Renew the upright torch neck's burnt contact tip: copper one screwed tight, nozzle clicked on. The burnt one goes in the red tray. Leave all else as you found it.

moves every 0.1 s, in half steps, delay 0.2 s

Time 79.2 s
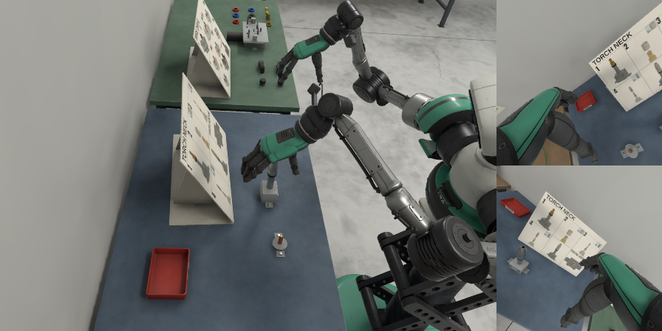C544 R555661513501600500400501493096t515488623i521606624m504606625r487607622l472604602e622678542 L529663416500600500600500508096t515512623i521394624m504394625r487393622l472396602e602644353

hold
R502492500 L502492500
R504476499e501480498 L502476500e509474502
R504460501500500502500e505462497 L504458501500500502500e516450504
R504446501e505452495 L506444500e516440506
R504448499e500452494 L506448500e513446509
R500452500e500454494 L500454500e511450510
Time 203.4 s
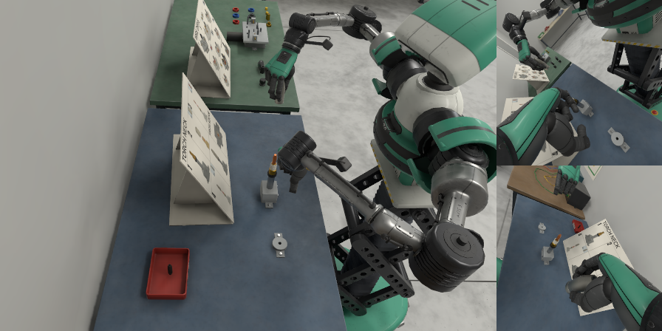C544 R542679515500600500444500417020t516529624i525564625m507564625r490543556l478542551e613648595 L547681422500600500482500402014t517474607i517432608m507457574r490460566l479461560e600643348

R495502395e407516452 L520490407500464500500
R494502396e410510444 L516492422500468500500
R494502396e414508435 L511492440499476497500
R495504401e422506432 L507494462499486497500
R496508408 L503498482500494500500
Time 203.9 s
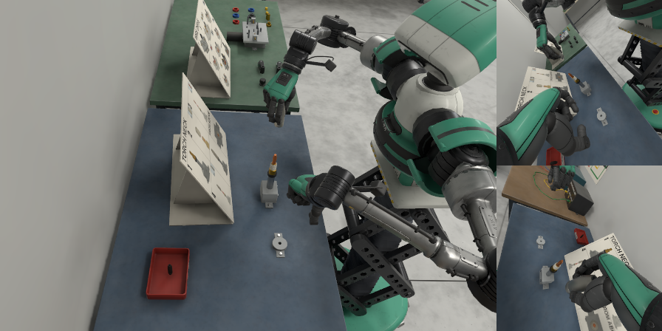C544 R541680487501600500444500417020t516529624i525564625m507564625r490543556l478542551e588653584 L552679398499600500515500401014t517474607i517432608m507457574r490460566l479461560e625646341

R497512428
R496520455
R499522480500500500500
hold
hold
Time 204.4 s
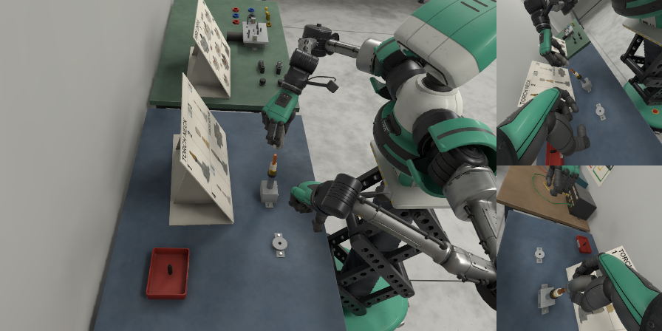C544 R540684468501600500444500417020t516529624i525564625m507564625r490543556l478542551e572655569 L553678395500600500519500402014t517474607i517432608m507457574r490460566l479461560e630646340

hold
hold
R497512501500500504500
R499524502501500509500t505534485i496480492m499485493
R499536502
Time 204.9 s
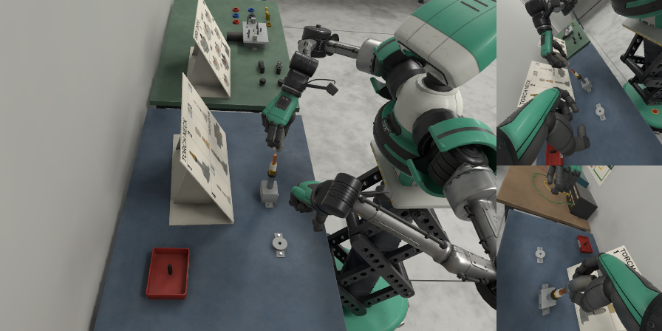C544 R540685467500600500444500417020t516529624i525564625m507564625r490543556l478542551e572656568 L553678395500600500519500402014t517474607i517432608m507457574r490460566l479461560e629646340

R501542503
R500542500
R500536500
R500530500
R500522500
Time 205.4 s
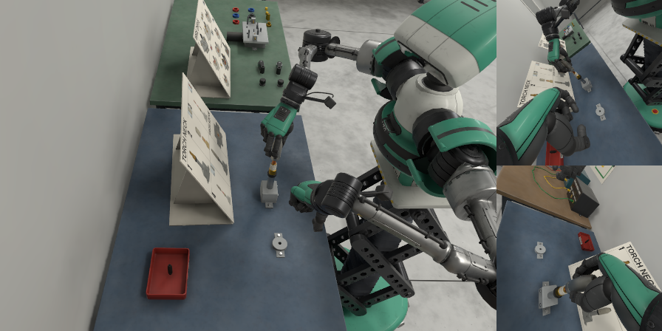C544 R539695468497600500444498417020t516529624i524564625m507564625r490543556l478542551e574660569 L553678395500600500519500402014t517474607i517432608m507457574r490460566l479461560e629646340

R500516500
R500512500
R502510501
R502508501
R500504500
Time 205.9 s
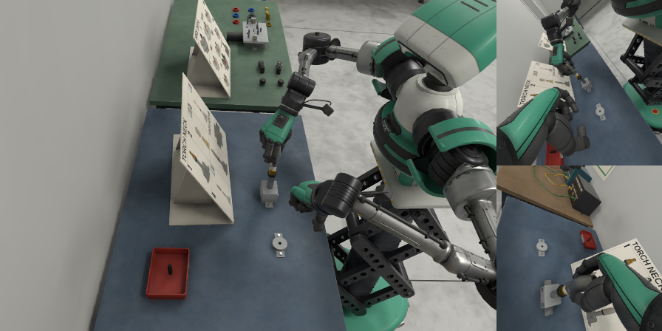C544 R539700468497600500444498417020t516529624i524564625m507564625r490543556l478542551e575663570 L553678395500600500519500402014t517474607i517432608m507457574r490460566l479461560e629646340

hold
hold
hold
R500506500
R502514501
R502516501
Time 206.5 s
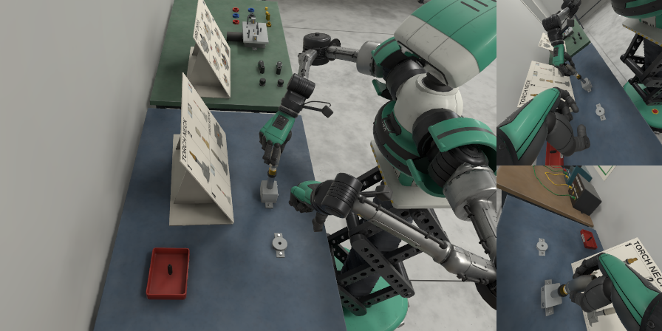C544 R539701468497600500444498417020t516529624i524564625m507564625r490543556l478542551e575664570 L553678395500600500519500402014t517474607i517432608m507457574r490460566l479461560e629646340

R500514500
R500514500e502500501
R500514500e502498501
R500514500
R502518501
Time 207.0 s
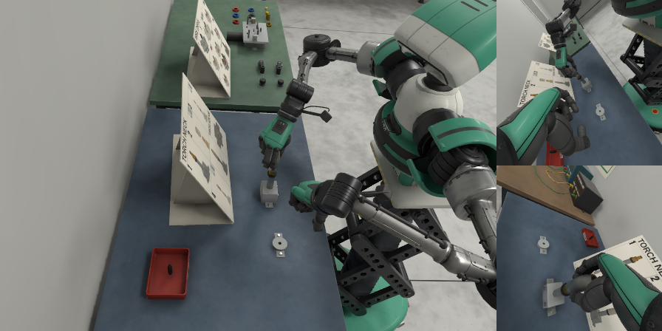C544 R539706468497600500444498417020t516529624i524564625m507564625r490543556l478542551e576665570 L553678395500600500519500402014t517474607i517432608m507457574r490460566l479461560e629646340

R502520501
R500520500
R500520500
R502522501
R502524501
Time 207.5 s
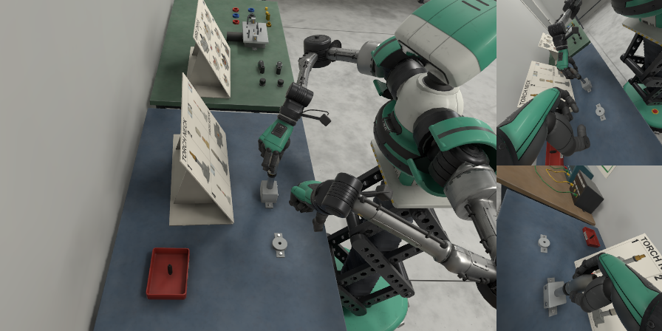C544 R539709467496600499444497417020t516529624i524563625m507563624r490543556l478542551e576666570 L553678395500600500519500402014t517474607i517432608m507457574r490460566l479461560e630646340

R500524500
hold
hold
R501510503
R501502503
R502498501
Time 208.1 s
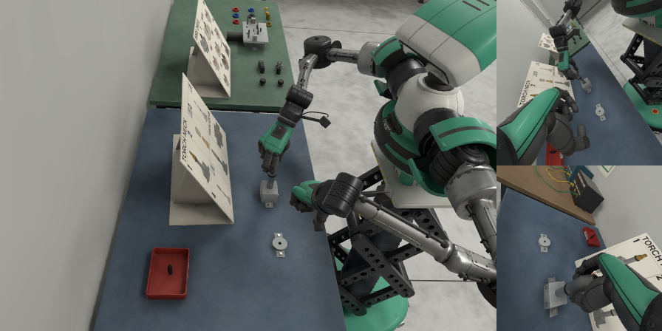C544 R539710467496600499444497417020t516528624i524563624m507563624r490543556l478542551e576667570 L553678395500600500519500402014t517474607i517432608m507457574r490460566l479461560e630646340

R502496501
R502494501
R502492501
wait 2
R502498501t503519495i498490497m499492497
R502500501t500501500i500499500m500499500
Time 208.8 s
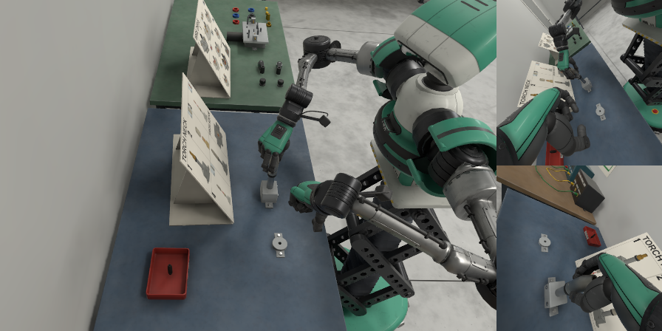C544 R539709467497600500444498417020t516528624i524563625m507563625r490543556l478542551e576666570 L553678395500600500519500402014t517474607i517432608m507457574r490460566l479461560e630646340

R502502501t500499500i500501500m500501500
Rt500499500i500501500m500502500
Rt500499500i500502500m500502500
R501500503t500498500i500502500m500502500
R500492500t500492500i500509500m500509500r500498504l501498502
R500482500t500488499i499514500m500516499l500499503
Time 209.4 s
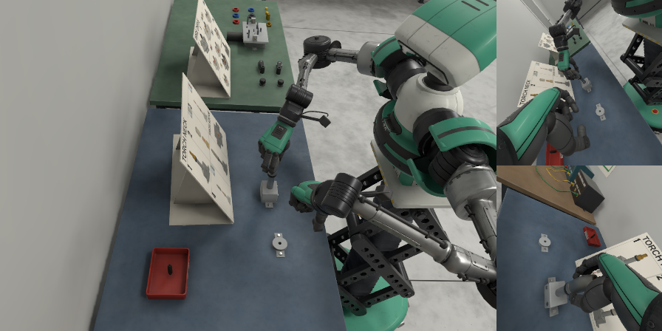C544 R540710467497600500444498417025t515526625i525566625m506566625r490543556l478542551e576667570 L553678395500600500519500402014t517474607i517432608m507457574r490460566l479461560e630646340

R500472500t500486500i499516500m500516500r500498507l501498505
R500462500t500490500i499510500l500500504
R500442500m500503501r500500504l500500502
R501428503i500501500r500500502l500500502
R503420514500504500500r500500502
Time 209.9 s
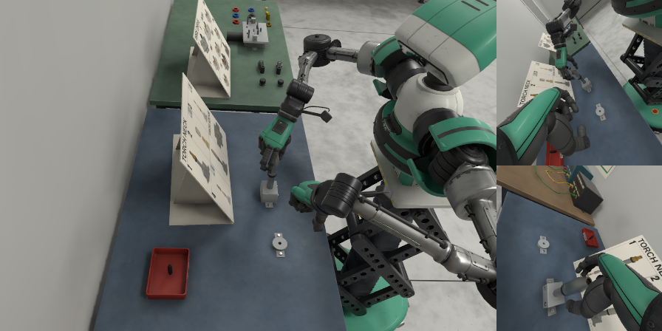C544 R539704468497600500444498417058t515511625i524583625m507584625r490540563l479540556e576665570 L553678395500600500519500402014t517474607i517432608m507457574r490460566l479461560e630646340

R504422532499508497500l500500502e510460523
R508440561499516497500l500500501
R509460584499522497500
R509470594499526497500l501499501
R511472595501526498500
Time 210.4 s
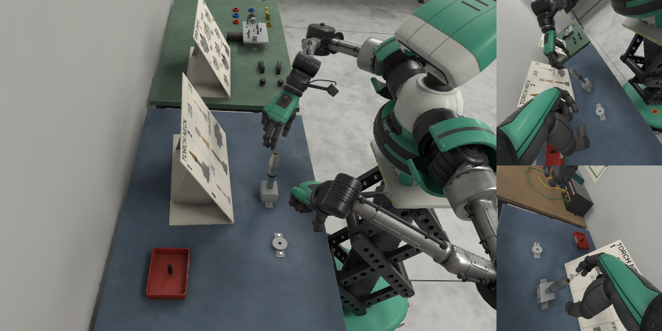C544 R540686475497600500439498421060t515509625i524584625m507584626r490540565l478540559e578656575 L553678395500600500519500402014t517474607i517432608m507457574r490460566l479461560e630646340

R510472593502526496500
R508472592500524496500
R508474587499522497500
R509476579501520498500
R508482561501516498500
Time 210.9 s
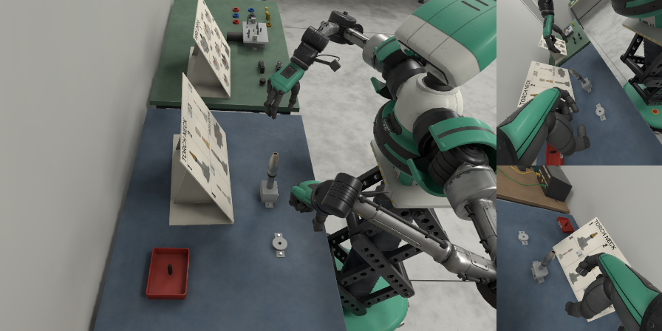C544 R543678499499600499422499437060t515509625i524584625m507584626r490540566l479539560e598651590 L553678395500600500519500402014t517474607i517432608m507457574r490460566l479461560e630646340

R504486543501512498500
R500494522
R500498506
hold
R500500500500502500500
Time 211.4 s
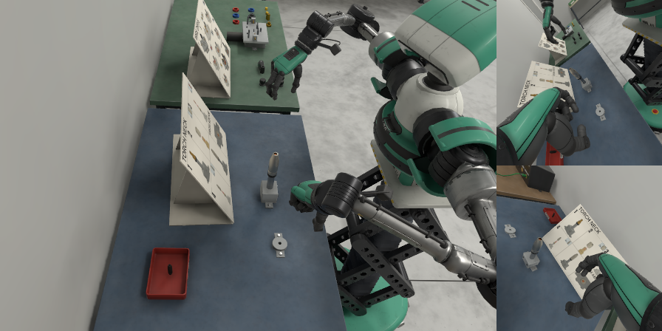C544 R545674513500600499415500448060t515509625i524584625m507584626r490540566l479539560e611647595 L553678395500600500519500402014t517474607i517432608m507457574r490460566l479461560e630646340

hold
hold
hold
hold
hold
